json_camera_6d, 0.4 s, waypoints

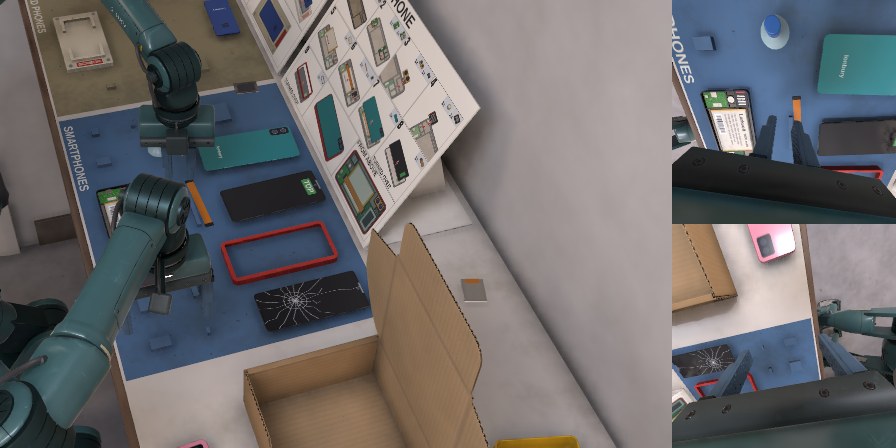R -220 117 1240, -8 67 74, -94 21 -28, 92. L -248 -84 1518, -9 67 74, 99 -1 13, 22. Base. Camera 1151, 8 -66 -75
{"right": {"position": [-0.220, 0.117, 1.240], "rotation": [0.344, 0.713, -0.611, -0.936, 0.208, -0.285], "gripper": 0.092}, "left": {"position": [-0.248, -0.084, 1.518], "rotation": [-0.097, -0.746, 0.659, 0.991, -0.014, 0.130], "gripper": 0.022}, "base": [0.000, 0.000, 0.000]}

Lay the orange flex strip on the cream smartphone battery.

{"right": {"position": [-0.220, 0.116, 1.240], "rotation": [0.349, 0.711, -0.611, -0.934, 0.213, -0.286], "gripper": 0.092}, "left": {"position": [-0.233, -0.094, 1.528], "rotation": [-0.394, -0.704, 0.591, 0.916, -0.244, 0.319], "gripper": 0.022}, "base": [0.000, 0.000, 0.000]}
